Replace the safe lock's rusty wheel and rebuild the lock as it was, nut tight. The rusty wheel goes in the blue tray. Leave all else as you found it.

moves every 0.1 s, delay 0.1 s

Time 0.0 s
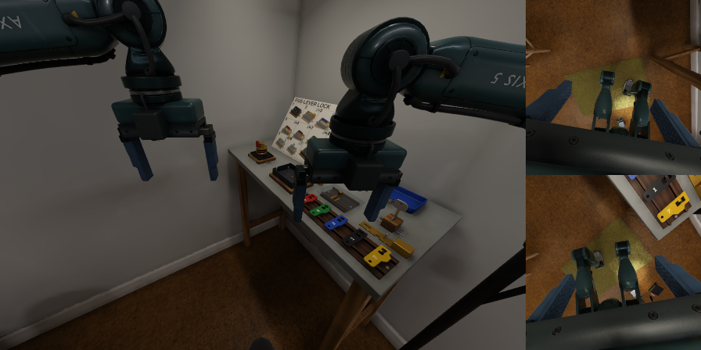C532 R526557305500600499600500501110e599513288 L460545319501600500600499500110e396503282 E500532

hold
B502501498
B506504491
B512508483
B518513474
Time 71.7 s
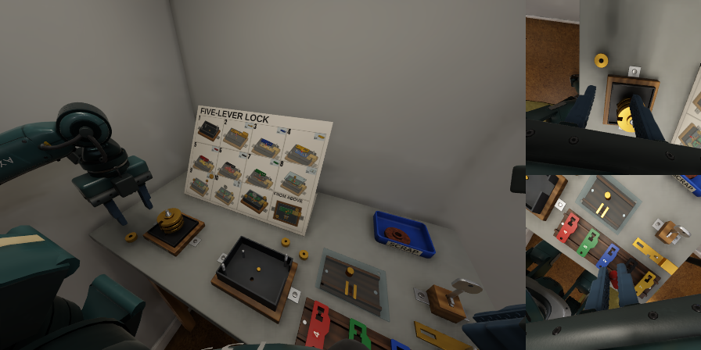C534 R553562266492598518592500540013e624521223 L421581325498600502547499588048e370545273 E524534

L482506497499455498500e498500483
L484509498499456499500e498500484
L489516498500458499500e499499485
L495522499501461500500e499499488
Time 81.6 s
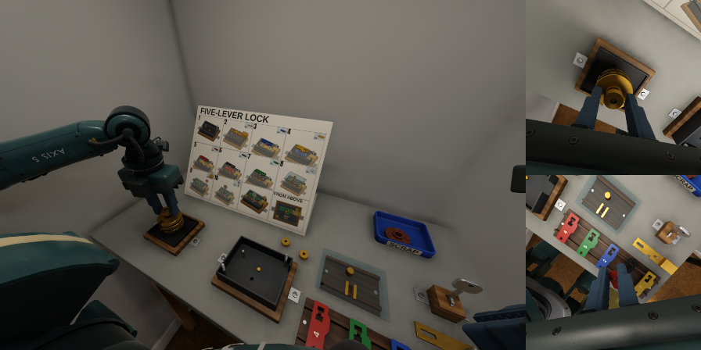C534 R553562266492598518592500540013e624521223 L438584328501600499600499493033e375542288 E524534

Re500497498 L500500500500447500500
L500499500500447500500e499501500
L500500500500447500500
L500500500500447500500
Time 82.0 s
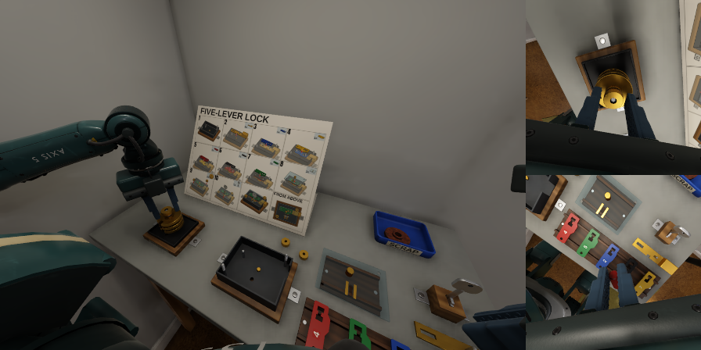C534 R553562266492598518592500540013e624520223 L438583328501600500575500566033e375542289 E524534

L500500500500447500500
L500500500500447500500
L500500500500447500500
L500500500500447500500
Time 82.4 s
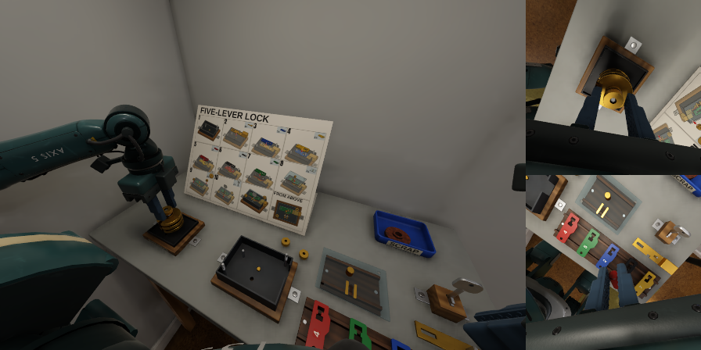C534 R553562266492598518592500540013e623520222 L438583328501600500506500600033e375542289 E524534

L500500500500447500500
L500499500500447500500
L500500500500447500500
L500500500500448500500
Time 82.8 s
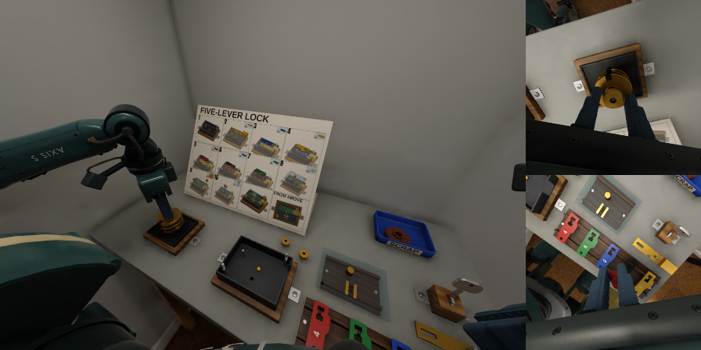C534 R553562266492598518592500540013e623520222 L438583328501600500433501575033e375542289 E524534

L500500500500448500500
L500500500500447500500
L500500500500447500500
L500500500500447500500
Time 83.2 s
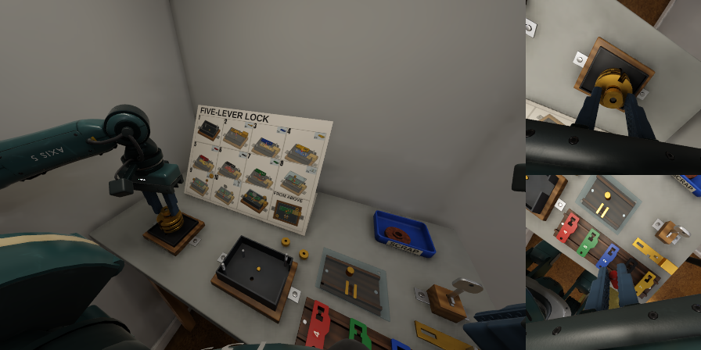C534 R553562266492598518592500540013e623520222 L438583328501600500400501506033e375541288 E524534

Re501500500 L500500500500447500500e500503501
L500500500500447500500
L500499501500447500500
L500500500500447500500
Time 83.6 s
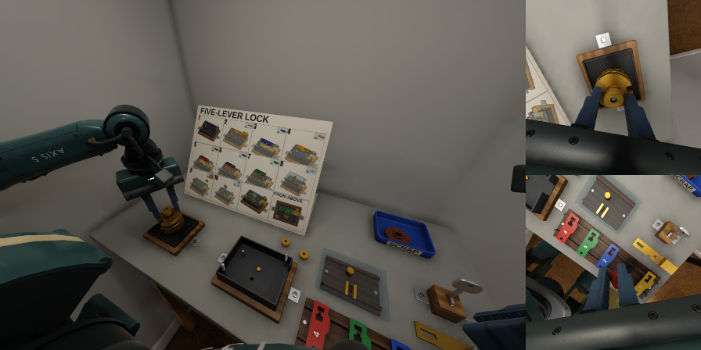C534 R553562266492598518592500540013e624521223 L438583328501600500426501433033e375542289 E524534

L500500500500448500500
L500500500500449500500
L500500500499452500500
L500500500499463500500
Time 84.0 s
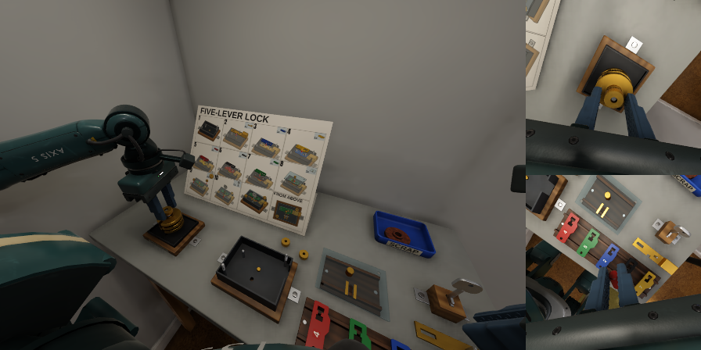C534 R553562266492598518592500540013e624521223 L438583329501600500493500400033e375542289 E524534

L500500500500475500500
L500500500500486500500
hold
hold
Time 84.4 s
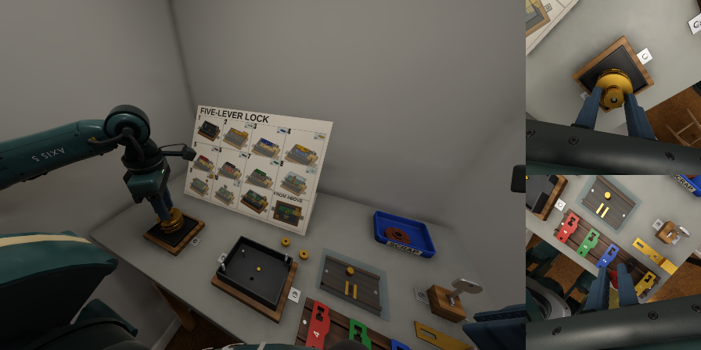C534 R553562266492598518592500540013e624521223 L438583329501600499526499403033e375542289 E524534

L500500500500501500467
hold
hold
hold
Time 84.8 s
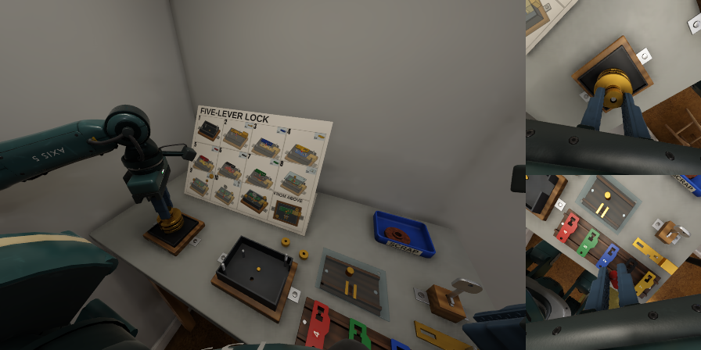C534 R553562266492598518592500540013e624521223 L438583328501600499525499403025e375542289 E524534

L500500500500502500500
L500500500500510500500
L500500500501521500500
L500500500501535500500
